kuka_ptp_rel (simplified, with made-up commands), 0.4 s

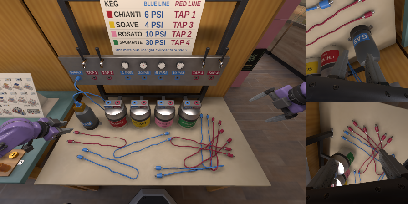R joints 108 96 87 106 65 104 43, 456 -477 334, 31 14 -94, -85 -41 -34, 94. L joints 91 111 77 126 -89 -54 -11, 434 453 201, 56 -8 -82, 58 74 33, 38. Torso joints 765. Base. Head 1 48. Camera 129 1 739, 67 1 -74, 1 -100 0

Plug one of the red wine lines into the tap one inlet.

L: PTP_REL {A1 -4.48, A2 -9.86, A3 1.29, A4 2.23, A5 -7.58, A6 -23.69, A7 10.14}
